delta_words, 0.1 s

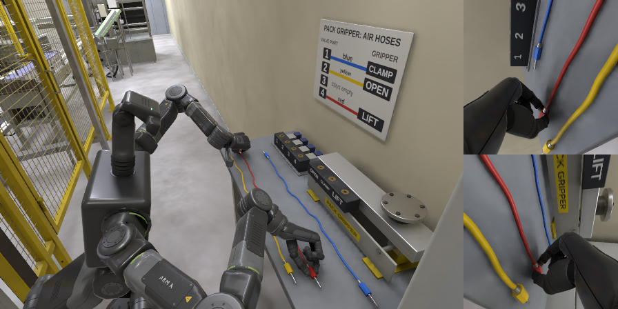R 159 634 428, 20 74 -64, 96 -1 28, 1, tips 15 36 124, 16 59 126, 6 44 72, -10 40 63, -21 39 57. L -12 634 1035, -17 74 65, -96 1 -27, 0, tips 15 -37 124, 15 -60 127, 6 -43 71, -10 -40 63, -21 -39 57. Base. Camera 1498, -4 53 85, 100 7 0

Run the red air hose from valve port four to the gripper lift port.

R left 3 up 17 away 1 tipaway 3 tipright 2 close 1t503528487i506467483m500500498r500500498l500501499 L left 3 up 15 near 3 tipnear 1 tipright 3t504472486i507535482m500500498r500500498l501500498 B500500500
